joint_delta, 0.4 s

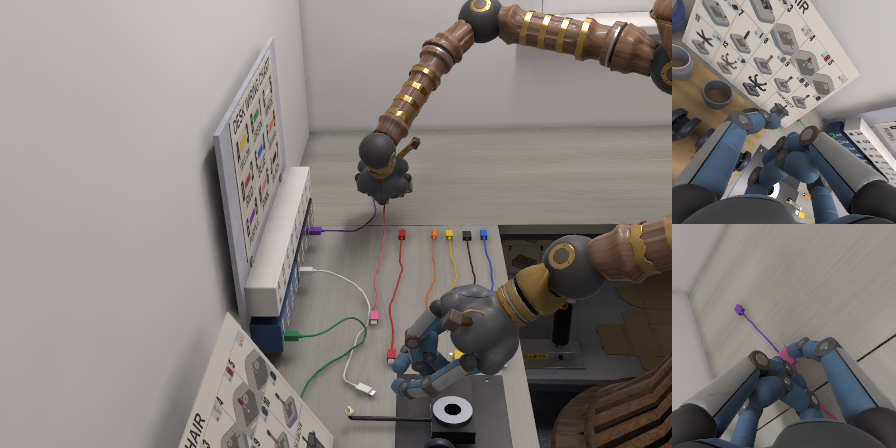R joints 24 101 -123 90 81 -96 -28, 727 -302 62, 3 -69 -72, -3 72 -69, 0, tips 0 24 139, 15 4 176, 0 -24 101, -16 3 177. L joints 106 117 -106 128 51 -19 -116, 597 602 242, 78 7 -63, 63 5 78, 0, tips 0 -23 140, 20 0 178, 0 25 101, -20 0 178. Torso joints 187. Base. Camera 508 1443 962, 17 -85 -49, -98 -17 -6

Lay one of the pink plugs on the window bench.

R568507473527454552461500t500511482i485499491m500499510r518500489 L499501499499501501500500t500489482i500500500m500501511r500500499 B500500500
